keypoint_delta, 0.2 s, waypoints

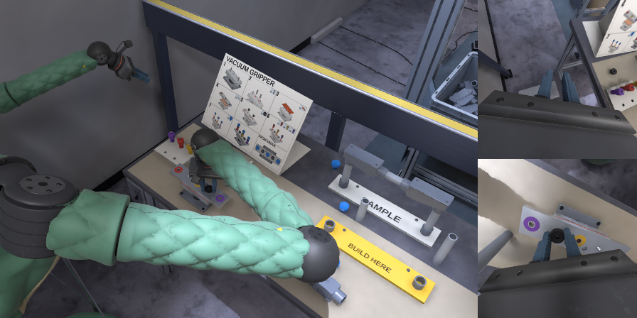R -98 1071 891, 0 100 0, -100 0 9, 26. L -374 995 1405, 66 70 26, 37 -1 -93, 19. Camera 1153, 0 72 69, 100 0 0

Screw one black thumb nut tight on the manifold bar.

R500500500471501495528501507 L500500500
